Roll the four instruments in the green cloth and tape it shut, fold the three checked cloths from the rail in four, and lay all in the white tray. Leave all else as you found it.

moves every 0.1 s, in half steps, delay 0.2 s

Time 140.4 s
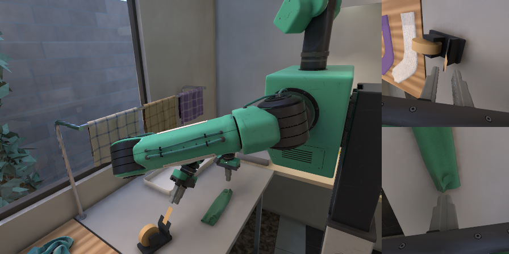C521 R541665481500600500419500558000e608608545 L476651424454579459559562552021e458570372

L488522487
L488520487
L493516490
L496510493
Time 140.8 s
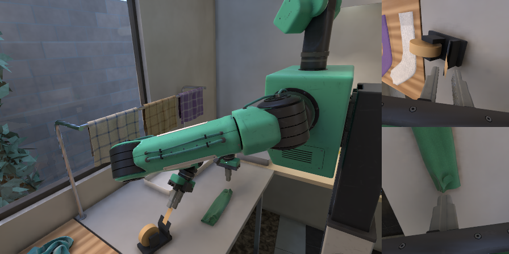C521 R541665481500600500419500558000e608608545 L473656421454579459559562552021e458571370

hold
hold
hold
L502498499500500500493
hold
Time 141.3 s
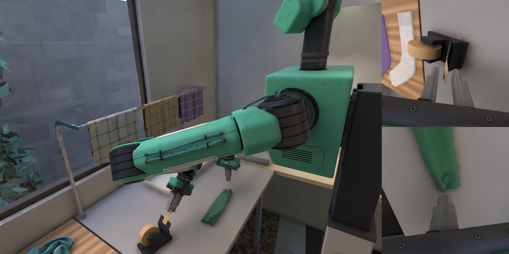C521 R541665481500600500419500558000e608608545 L472658420454579459559562552021e459572369

L502498499500500500493
hold
L502498499502500499497
hold
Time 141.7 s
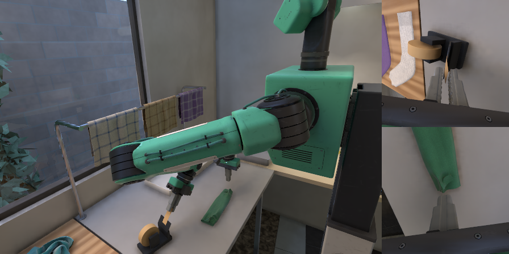C521 R541665481500600500419500558000e608608545 L472658420454579459559562552011e459572369

L502498499500500500497
hold
hold
hold
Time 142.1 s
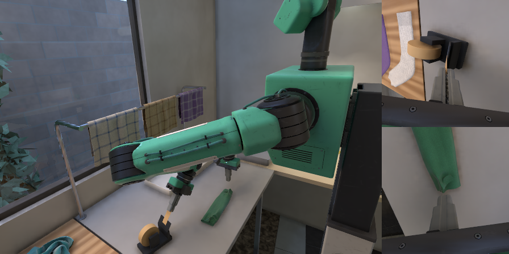C521 R541665481500600500419500558000e608608545 L472658420454579459559561553002e459572368

hold
L502498499501500502504
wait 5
L502496499
L502492499
L502488501
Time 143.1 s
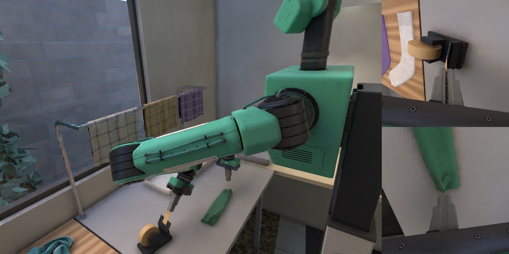C521 R541665481500600500419500558000e608608545 L472658420454579459559561553002e459572368

L505484503
L507482504
L504500501
hold
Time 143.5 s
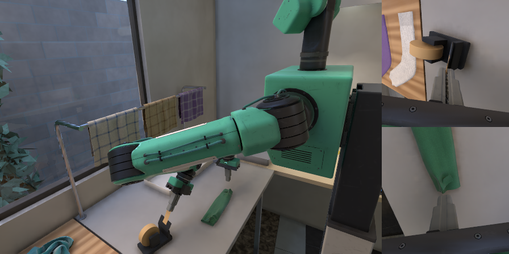C521 R540665481501600500419501558000e608608545 L471657420454579459559561553002e458572368

hold
hold
L500498500
hold
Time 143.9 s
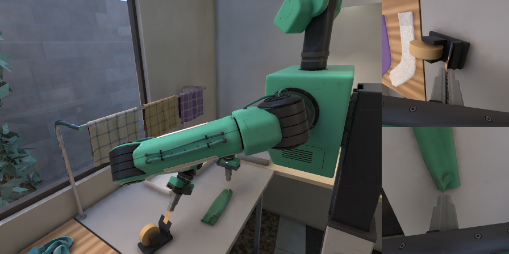C521 R541665481500600500419500558000e609608545 L472657420454579459559562553002e459572368

L502498499
hold
L502500499499500498500
L502500499503500495500
L502498499506500494500
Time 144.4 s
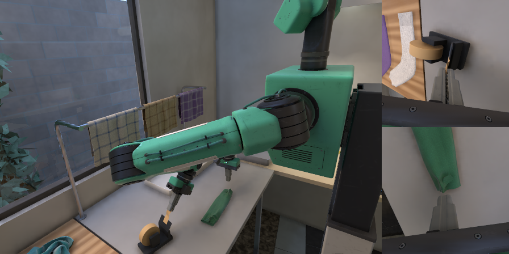C521 R541665481500600500419500558000e608608545 L472657420454579459559561553002e459572368

L499496498511500488500
L499496496514500485500
L499496496516500485500
L499496496516500483500
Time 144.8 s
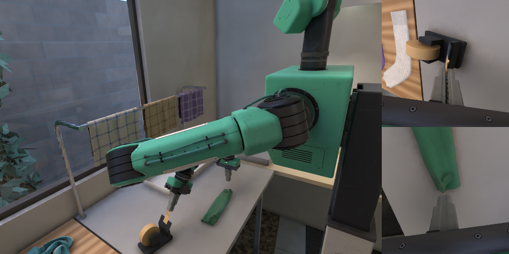C521 R541665481500600500419500558000e608608545 L471657420458583463562556555002e458571364

L497498497516500483500
L497498497516500483500
L497496497516500483500
L499496496516500483500
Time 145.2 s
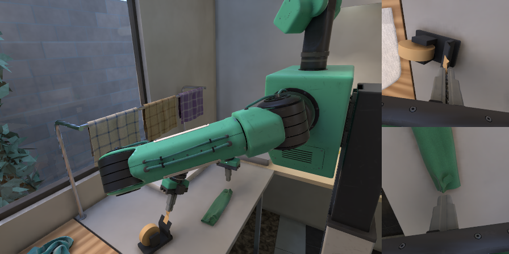C521 R541665481500600500419500558000e609608545 L470657420471592474569539561002e459569354

L499498496514500485500
L497498497514500485500e506488465
L496496495514500485500
L496496495514500485500
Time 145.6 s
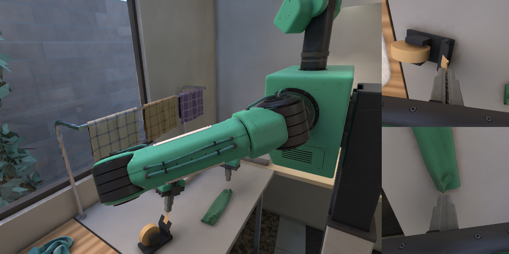C521 R541665481500600500419500558000e609608545 L470656419483597484573524565002e460567344

L499496496514500485500
L499498496512500486500
L496498495512500486500
L497498497514500485500
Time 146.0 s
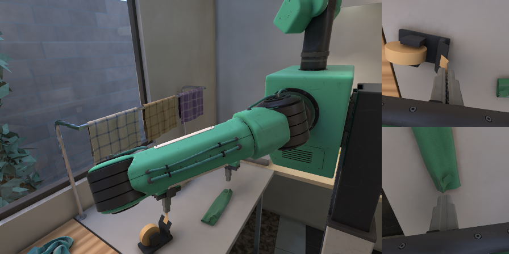C521 R541665481500600500419500558000e608608545 L469656418494600494575508566002e462565336

L496498495514500485500
L496498495513500488500
L497498497513500488500
L497498497511500488500
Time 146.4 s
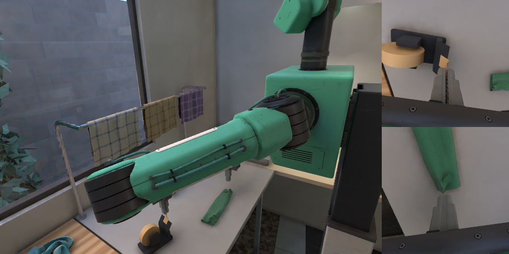C521 R541665481500600500419500558000e608608545 L467656417505600504575494566002e464565329

L496500495511500488500
L496500495511498488500
L496498495511498488500
L499498496511500488500
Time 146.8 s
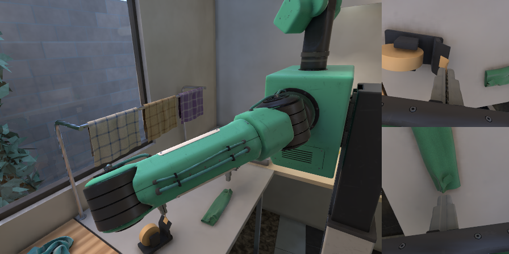C521 R541665481500600500419500558000e608608545 L466657416514598512574481565002e466564324

L499500496511500488500
L496502495511500488500
L494502495510500491500
L497500497510500491500
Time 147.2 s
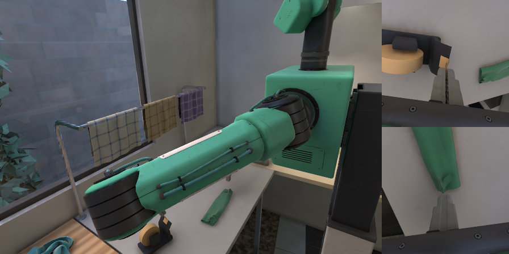C521 R541665481500600500419500558000e608608545 L465657415523595520571469563002e468565320

L499500496510500491500
L499500496508500491500
L499500496505500494500
L499500498503500497500
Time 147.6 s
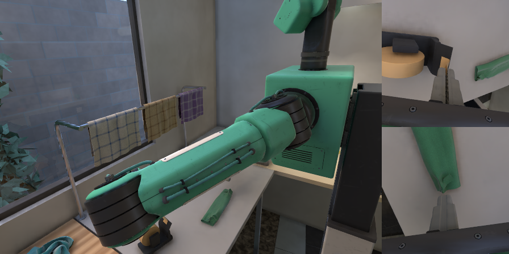C521 R541665481500600500419500558000e608608545 L464657414530592527569460561002e470566318

hold
L504498501
hold
hold
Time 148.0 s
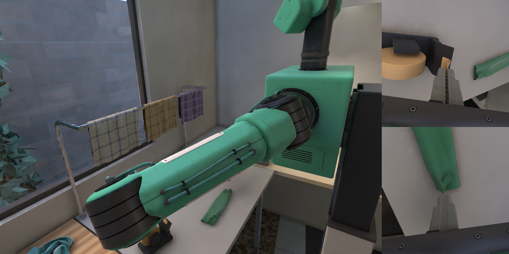C521 R541665481500600500419500558000e608608545 L463658413532590528568457560002e470566317

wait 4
L502496501
L502494501498500501500
L502492499
L501492498499500502500
L499490496499500502500
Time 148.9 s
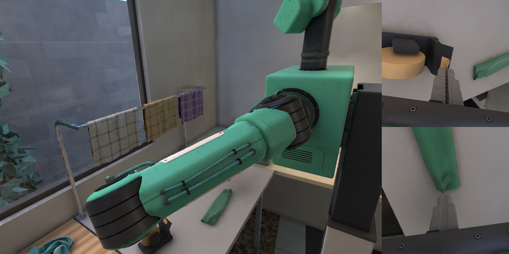C521 R541665481500600500419500558000e608608545 L464657414532591528568457560002e470566317

L499488498499500502500
L499488498499500502500
L499488498499500502500e497492503
L499488498499500502500e497492503
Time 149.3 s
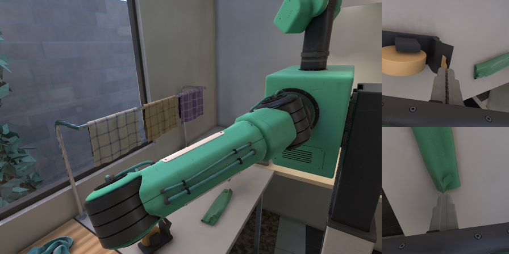C521 R541665481500600500419500558000e608608545 L463656413531591527568459561002e470565317

L499488498499500502500e497492503
L499488496499500502500
L499488496497500503500
L501490496
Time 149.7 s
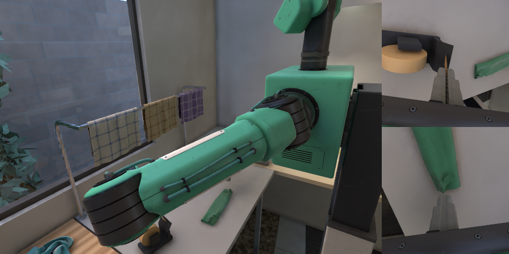C521 R541665481500600500419500558000e608608545 L462654412529592526569461561002e470563317

L501490498498500501500
L499488498499500502500
L499488498
L499488498499500502500
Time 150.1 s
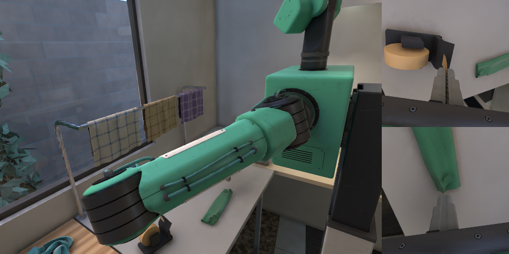C521 R541665481500600500419500558000e608608545 L462652412528593524569463562002e470562316

L499490498
L499490498498500501500
L501492498498500501500
L502494499499500502500
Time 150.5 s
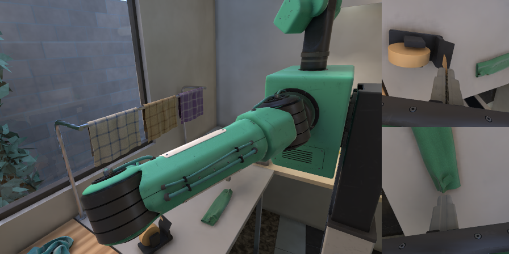C521 R541665481500600500419500558000e608608545 L461650411526594523570465562002e471561315

hold
hold
hold
L506498500498502501500
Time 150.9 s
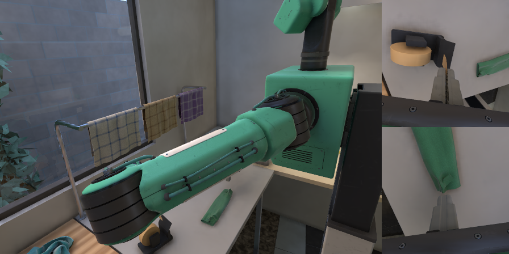C521 R541665481500600500419500558000e608608545 L461649411525594523570466562002e471561315

L509496503497504503500
R500498500499500498500 L514492506496508507500
R499498502498498499500 L519490509495512510500
R495498504498498499500 L527488513493516512500
R494500502497498497500 L532486515492520515500
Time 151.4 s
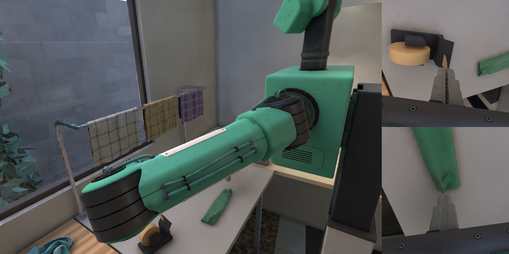C521 R541665481501600500419501558000e608608545 L462649411524595521572468561002e470561316

R494500502496498495500 L535486519489522518500
R492498502497498497500 L537484520489524518500
R492498500497498497500 L540486521489526520500
R490498501497498497500 L544490522489526520500
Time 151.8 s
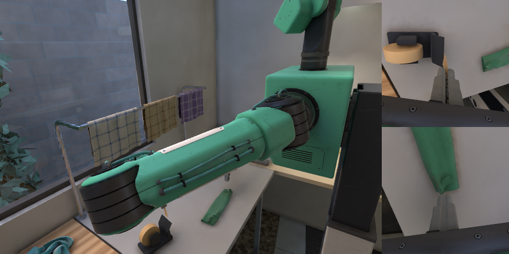C521 R539665481503600498418504557000e607608545 L467646414517598513582479553002e468560320

R489500499497498497500 L544494522492526521500
R491500499499498496500 L543494525494526523500e479502548
R491500499499498496500 L546498526496526522500e480504558
R491500499497498497500 L547502525496526522500
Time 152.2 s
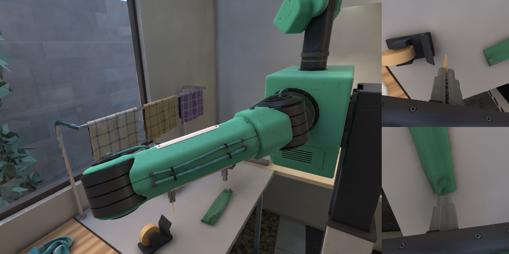C521 R536665482506600495417508555000e604608544 L476644419501600503594498535002e464561329

R491500497 L550506527498526521500
R493500496499498498500 L549508529500526521500
R493500496499498498500 L549510529500526521500
R491500497499498496500 L549510529501526523500
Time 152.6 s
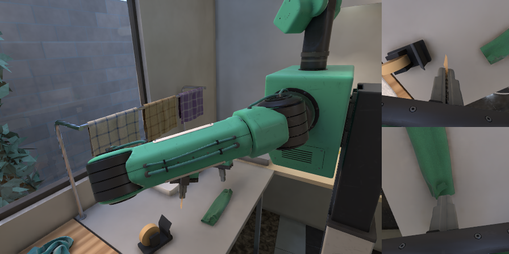C521 R534666481509599494417511554000e602608543 L485644424487599502597513518002e460563341

R490500495497498497500 L551510528501526523500
R490500495498498499500 L549508529501524523500e497522585
R490500495499498498500 L549508531501526523500
R488500495499498498500 L551510530501526523500
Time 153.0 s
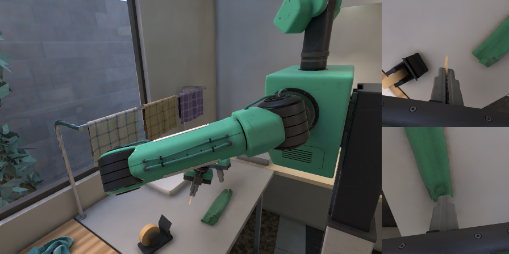C521 R532666480512599493416514552000e599608542 L496647431470595507595530497002e458569356

R488502495498498499500 L551512530501526523500
R488502493498498499500 L551514530501526523500
R488502493499500496500 L552518532503524522500
R484502490499500496500 L554522534503522524500e533540594
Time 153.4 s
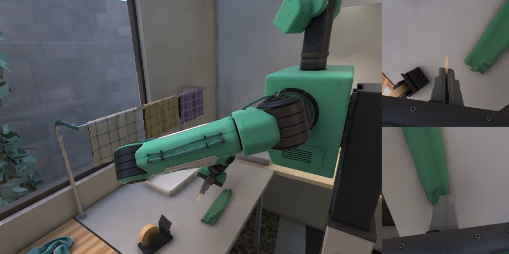C521 R529666479513599492415515551000e596608540 L506649437458590514588544482002e460576375

R479504487497498497500 L554528534506520525500e541542594
R475506487496498495500 L553534536508518525500e548546588
R475506487496500495500 L547538532509514522500
R477504486498500494500 L542536527510512520500
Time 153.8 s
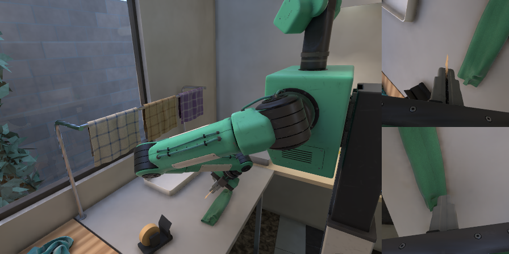C521 R526667478516598491415518550000e591609538 L517654444446580524574559469002e467585396

R481502487499500496500 L534530521509508516500
R486502490499500498500 L528524517505506511500
R491502492 L520516511502506508500
R494500495 L512510507502504506500
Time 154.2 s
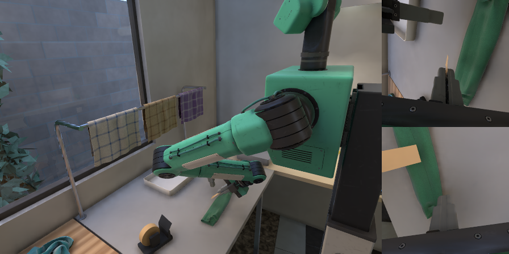C521 R520669475520597488416523549000e586610534 L527662452436568536559574468002e478595409

R499500498500500500500
hold
R501498498
hold
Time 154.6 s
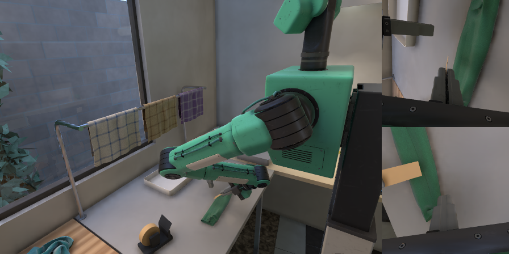C521 R518669474521597488416524549000e584610533 L530665454434564539555576467002e482598412

hold
hold
hold
R499498498 L499500496
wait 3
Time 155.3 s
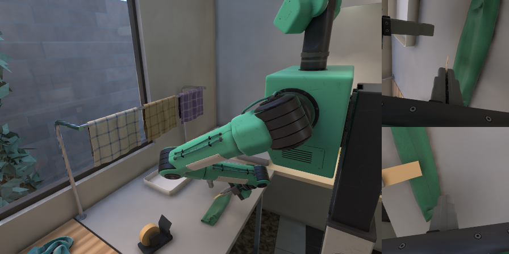C521 R518669474521597488416524549000e584610533 L530665454434565539556576467002e481598411

L502500499
L500504500
L498510501
L498514501
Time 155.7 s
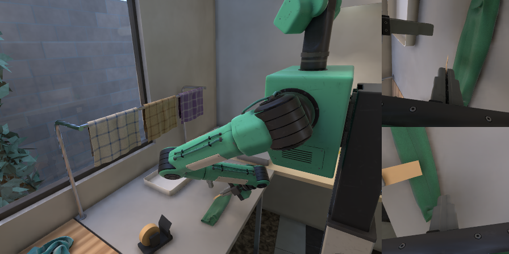C521 R518669474521597488416524549000e584610532 L530665453434565539556576467002e481598411

L498518501e501500502
L496518501502500499500
L496518501
L498518501
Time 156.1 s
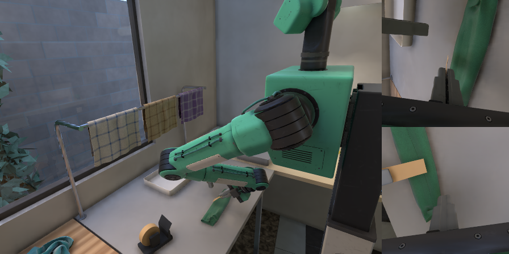C521 R518669474521597488416524549000e584610532 L529669454434564539555576467002e482599411

L501518498
L501518498
L503518497
L507518496
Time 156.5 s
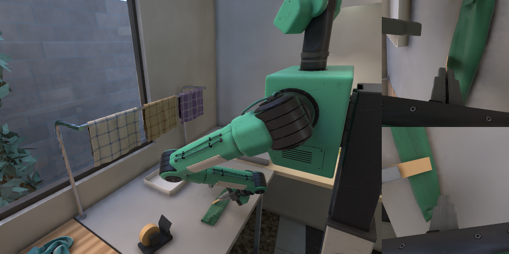C521 R518669474521597488416524549000e584610532 L528672454434564539556576468002e482600411

L509516495
L509514495e507516489
L507510496e505518482
L503506497e502516480
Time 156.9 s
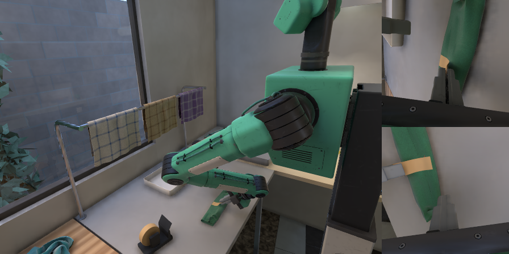C521 R518669474521597488416524549000e584610532 L530677454434564539556577468002e484603410

Le500510487
L502500499
hold
hold
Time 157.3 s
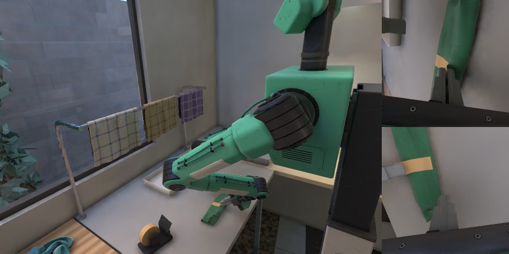C521 R518669474521597488416524549000e584610532 L530678453434564539556576468002e485606407

hold
R502500493
R502502487
R504504478
R506508471
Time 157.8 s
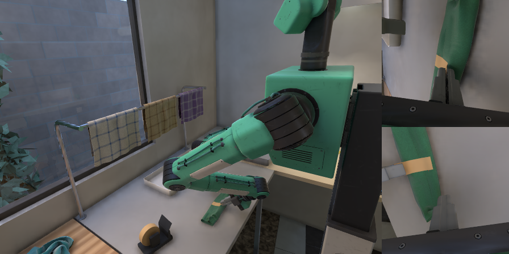C521 R518669474521597488416524549000e584610532 L530678453434564539556576468002e485606407

R507510467
R508510464
R508508464498500499500
R506510465
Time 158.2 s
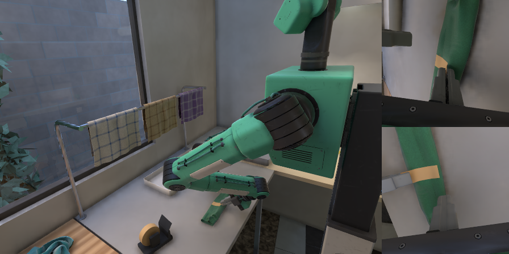C521 R519671468521597488416524549000e583612530 L530678453434564539556576468002e485606407

R505514469500500500500
R506520471
R506526479
R508528485
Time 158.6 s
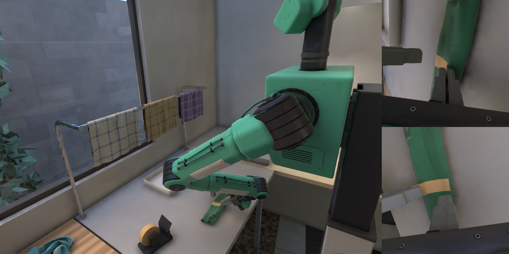C521 R520674461521597487416525549000e581615525 L530678453434564539556576468002e485606407

R505520490
R505512494
hold
R501500498
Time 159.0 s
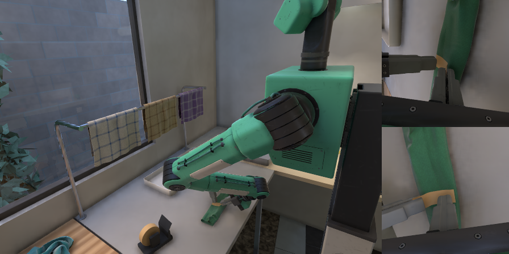C521 R521679457521597487416525549000e581617523 L530678453434564539556576468002e485606407

hold
hold
hold
R502502499
R502504499
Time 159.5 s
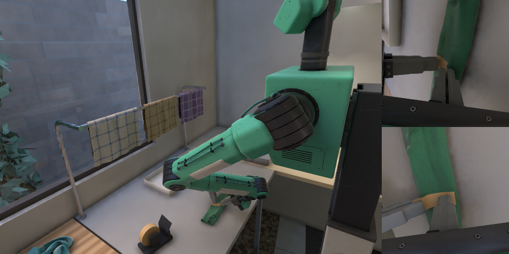C521 R521680457521597487416525549000e581618522 L530678453434564539556576468002e485606407

R504506499
R503506497
R503506497
R504506499
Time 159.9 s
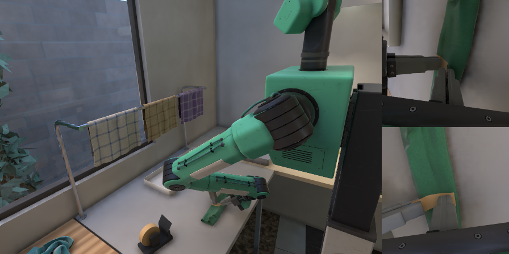C521 R521681457521597487416525549000e582618522 L530678453434564539556576468002e485606407

hold
hold
R504504499
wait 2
L500498500501500502510e500502492
L498496501e498506486
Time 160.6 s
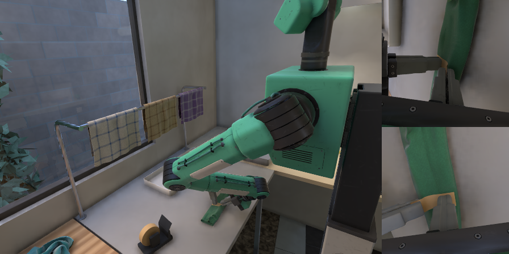C521 R521681457521597487416524549000e582618522 L530678453434564539556576468002e485606407

L498494501e496502489
hold
hold
hold
